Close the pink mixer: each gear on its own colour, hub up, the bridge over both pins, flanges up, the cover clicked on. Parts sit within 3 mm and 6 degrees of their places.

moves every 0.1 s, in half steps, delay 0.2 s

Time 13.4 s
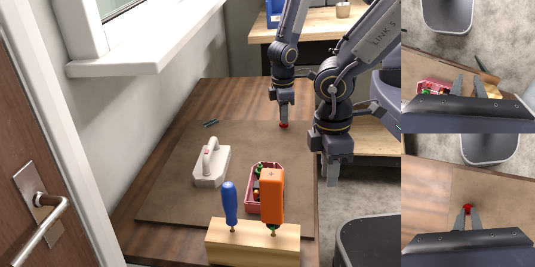C530 R550647504500600500499500400013e577517519 L553626398500600500499500400025e595504379

R474474409
R473474400
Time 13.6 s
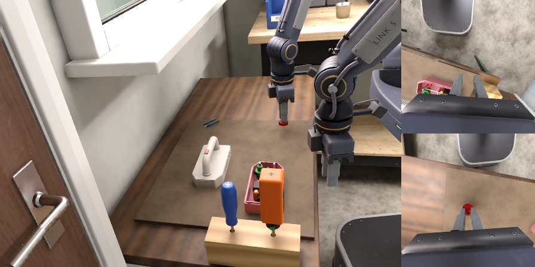C530 R549643499500600500499500400013e579514517 L553626398500600500499500400025e595504379

R472474398
R472476398
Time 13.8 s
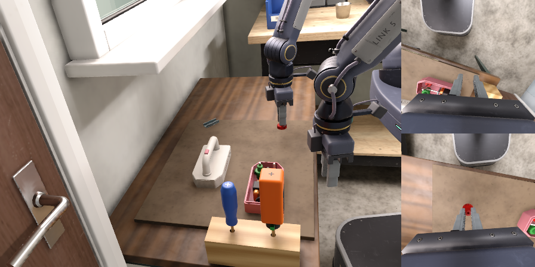C530 R545639486500600500499500400013e579514511 L553626398500600500499500400025e595504379

R471476396e486516450
R471476396
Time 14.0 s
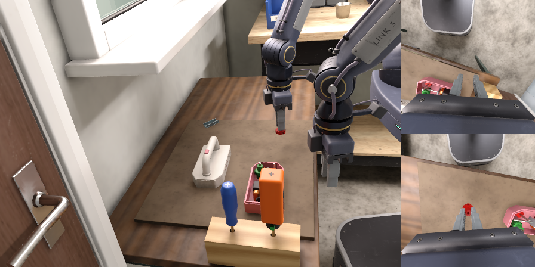C530 R542636475500600500499500400013e578514504 L553626398500600500499500400025e595504379

R469478397
R470482399 L503500501
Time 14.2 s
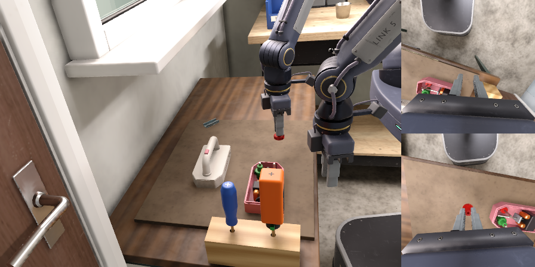C530 R538634464500600500499500400013e577515499 L553626398500600500499500400025e595504379

R475488408
R479496422
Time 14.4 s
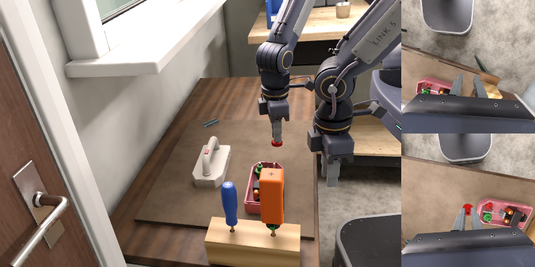C530 R535632452501600500499500400013e576517492 L553626398500600500499500400025e595504379

R486510450
R493520476
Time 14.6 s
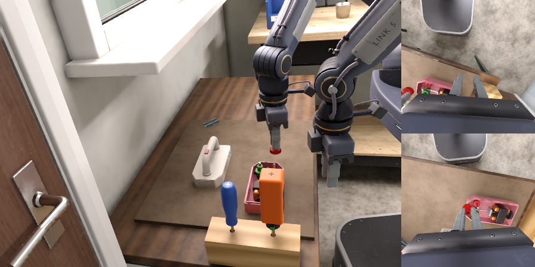C530 R532631442501600500499500400013e574521486 L553626398500600500499500400025e595504379

R498514492
R500504500
